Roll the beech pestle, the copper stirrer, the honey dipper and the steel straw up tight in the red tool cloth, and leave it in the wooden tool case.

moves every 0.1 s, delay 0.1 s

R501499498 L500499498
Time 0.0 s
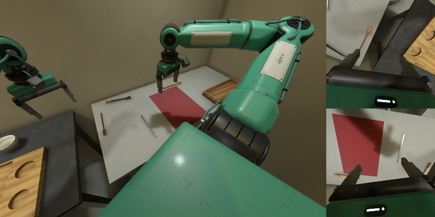C547 R512583367500600500434500425110e604527353 L399581327500600500434500424110e376546238 E451547

B500496496
B500487487
B500474475
B499461462
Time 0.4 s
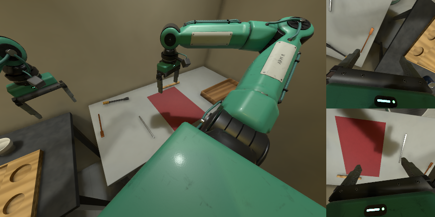C547 R512583368500600501434501425110e605527355 L400581327501600500434500424110e378546240 E451547

B499451452
B498444445
R502499500 B498440441
B497439439
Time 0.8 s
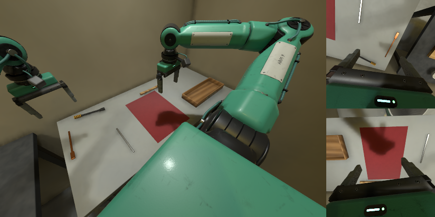C547 R512584367500600500434500425110e599527353 L400581327500600499434500425110e374546233 E451547

B497441441
B498446446
B499454455
B499465464
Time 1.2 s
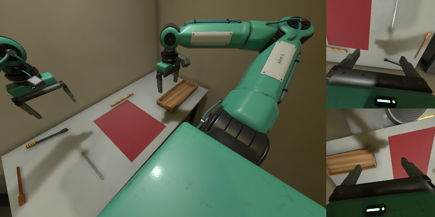C547 R511584367499600500434500425110e599527352 L399581326500600499434499425110e374546233 E451547

B499477476
B500490489
hold
hold
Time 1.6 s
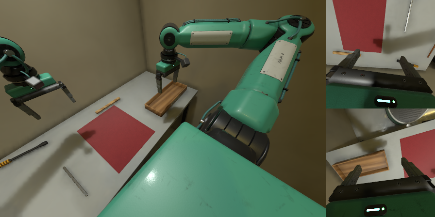C547 R511583367499600500434500425110e602526353 L399581326500600499434499424110e375546237 E451547

hold
hold
hold
hold
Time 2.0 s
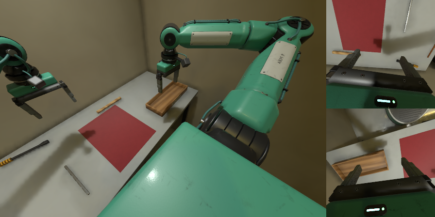C547 R512583368500600500434500425110e604527354 L400581327500600499434500425110e377546239 E451547

hold
hold
hold
E501500
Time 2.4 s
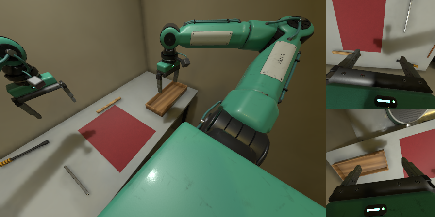C547 R512583368500600500434500425110e604527354 L399581327500600500434500424110e377546238 E451547

E516501
E545504
E579507
E604510
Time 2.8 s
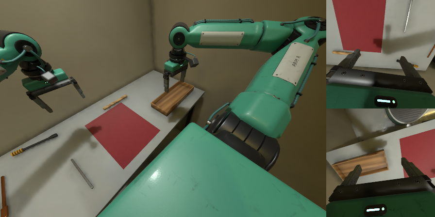C547 R525583366500600500427500432110e615527343 L410581337500600499427500431110e378546251 E457547

E612510
E600509
E569506
hold
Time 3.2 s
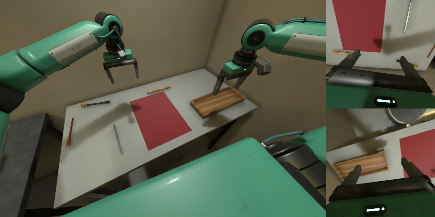C550 R576582348500600500406500466110e650526291 L458580366500600499406500466110e396545300 E480549

hold
hold
hold
hold
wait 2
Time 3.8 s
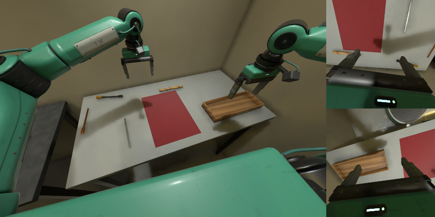C550 R591582338500600500402500478110e657526272 L476580371500600499402500478110e405545314 E487550

hold
R500500498500501501500
R500503498500502502500
R501506498500503502500
R501508498499504503500
R499510498499505505500
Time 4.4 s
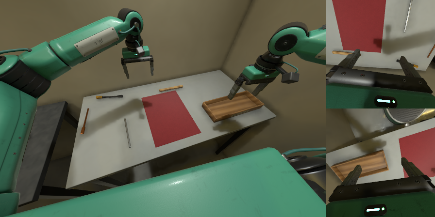C550 R591584338498600500402498481110e658529272 L476580371500600499402500478110e405545314 E487550

R498513498499506506500e506526501
R495515498498507506500e506531504
R492517498498506507500e505534505
R488519498498506507500e503538508
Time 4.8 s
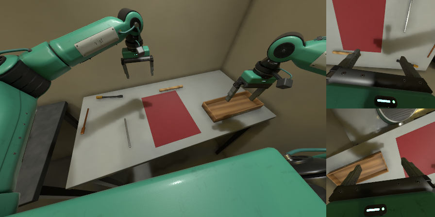C550 R590590338489599498401489490110e660539272 L476580371500600499402500478110e405545314 E487550

R482520499497505508500e501541513
R476521500496504508500e498547517
R471521501496503508500e495547523
R465520500496502507500e490545527
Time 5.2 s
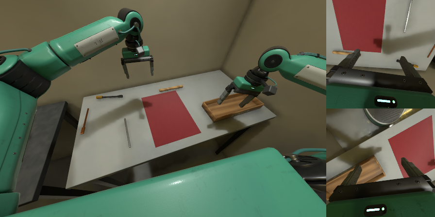C550 R583599338477597495403477498110e661555276 L476580371500600499402500478110e405545314 E487550

R459517500496501506500e485540533
R454515500496499505500e481538537
R450511499497497504500e476534541
R448509497497496503500e473526543
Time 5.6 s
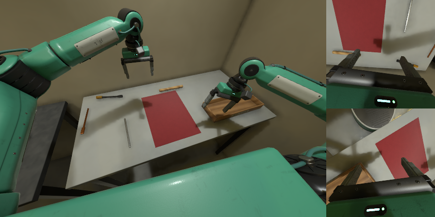C550 R566607339469594489405468501110e655572289 L476580371500600499402500478110e405545314 E487550

R447506496498495501500e470518545
R447503494499494500500e466512546
R449501491500493498500e465504545
R452500490501493496500e463499544
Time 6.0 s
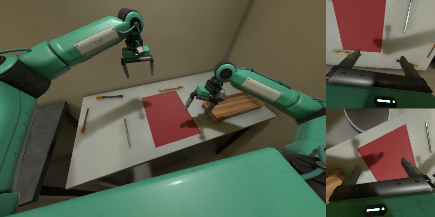C550 R543610338468593483406467495110e643581308 L476580371500600499402500478110e405545314 E487550

R455499489503493495500e461493542
R459499489504494494500e461488539
R465499488504494494500e462483534
R470499489505494493500e464481530
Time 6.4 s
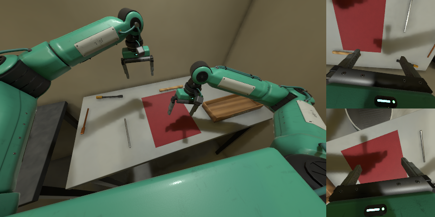C550 R524611333477596484405475484110e626578326 L476580371500600499402500478110e406545314 E487550

R475499490506495493500e464477526
R479500491506495493500e466477522
R483500492506496493500e471479518
R487500494506497494500e475480514
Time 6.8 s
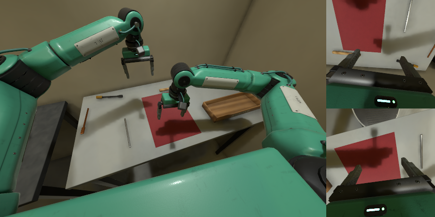C550 R513611330489599490404487475110e611568338 L477580371500600499402500478110e406545314 E487550

R490500495505498495500e478483510
R493499496504498495500e482485509
R495499498503499496500e486487506
R496500498502499498500e491493504
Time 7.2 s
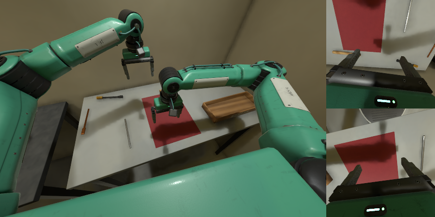C550 R509612328498600498404497471110e602561343 L477581371500600500402500478110e406545314 E487550

Re496495502
R500500498501500500500
hold
hold
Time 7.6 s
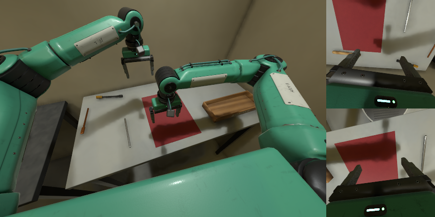C550 R508611328500600500405500470110e599557343 L477580371500600499402500478110e406545314 E487550

hold
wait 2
R499498498
hold
hold
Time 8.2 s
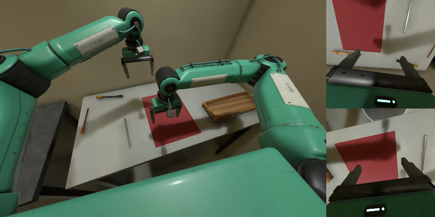C550 R508611328500600500405500470110e599557343 L477580371500600499402500478110e406545314 E487550

hold
R487502497500499500500 L487505494
R473506495500499500478 L473512490500500500493
R458510493500499499500 L460518487
R450512492500499499460 L454521484500500500487
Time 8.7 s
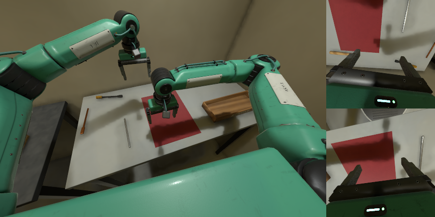C550 R504612327499600500405499469110e592558345 L473582370500600499402499478109e400547311 E487550

R447514491500498500478 L450524482500499500500
R446517491500498501475 L449525482500499500488
R446520491500498501500 L449525482
R449522492500498500492 L449525482500500500488
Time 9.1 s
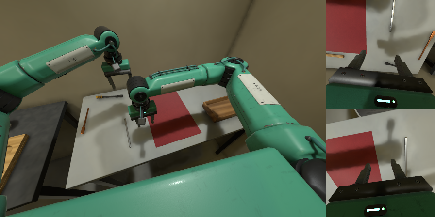C550 R484618324501600500406500467056e570563349 L454591364500600500403500477080e383553301 E487550

R455524493e453514495 L449526482
R462525494e462513494 L450526482500500500487
R473524496500499501500 L451526482
R483521498 L451527482500499501488
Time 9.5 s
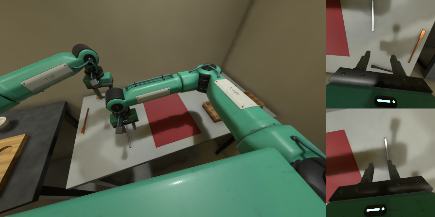C550 R461629321501600500406501465037e549569348 L429605356501600500403501477053e367560286 E487550

R492512499 L451527482
L452527483500500501494
R501499499 L452529483
R502499499 L453529483e485505469
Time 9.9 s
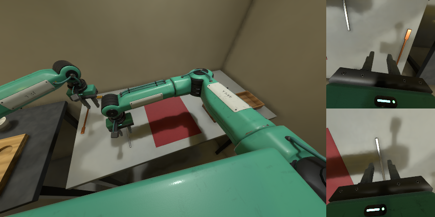C550 R456635321501600500407501464037e545572346 L407617348500600500403500476035e357565270 E487550

L457528484500499500500
L463525487
L471523490
L479518492
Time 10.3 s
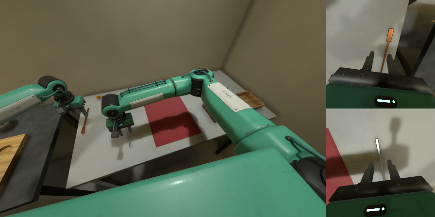C550 R456635321501600500407500464037e545572347 L389629342500600500403500476035e351567257 E487550

L490510495
hold
hold
hold
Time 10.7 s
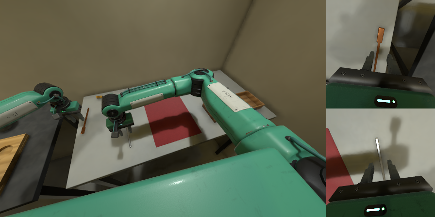C550 R456635321501600500407500464037e545572347 L383635340500600500403500476035e350569253 E487550

hold
hold
R502499500 L502498499
hold
hold
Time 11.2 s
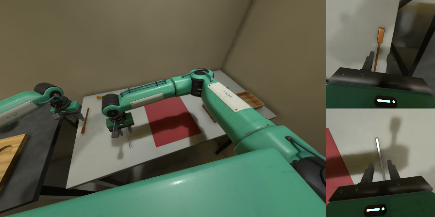C550 R456635321501600500407500464037e545572347 L383634340500600500403500476035e350568254 E487550

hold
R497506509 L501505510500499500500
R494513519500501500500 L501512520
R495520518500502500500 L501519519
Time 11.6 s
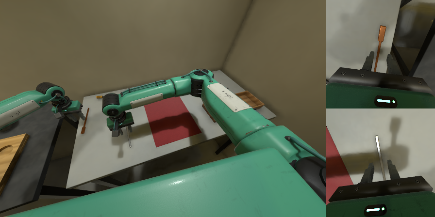C550 R455637324501600500407501464037e545573347 L383636344500600500403500475035e350569255 E487550

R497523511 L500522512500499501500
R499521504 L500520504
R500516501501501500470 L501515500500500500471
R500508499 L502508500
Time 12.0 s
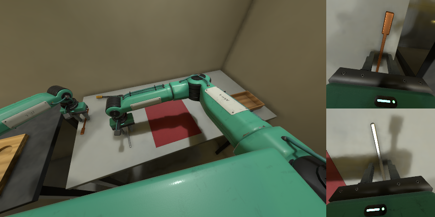C550 R454646328501600500406501466033e544578345 L383645348500600499403500474035e353573261 E487550

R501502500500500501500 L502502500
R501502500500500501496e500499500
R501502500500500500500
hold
